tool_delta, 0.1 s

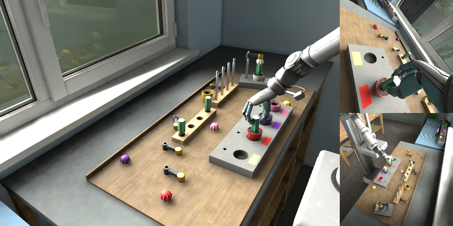R 262 507 774, 0 100 0, -100 0 10, 23, tips 12 22 104, 21 58 105, 6 58 105. Base. Camera 615, -3 52 86, 100 5 0

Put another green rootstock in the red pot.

R500500491500500500506t500496500i500504500m500504500 B500500500
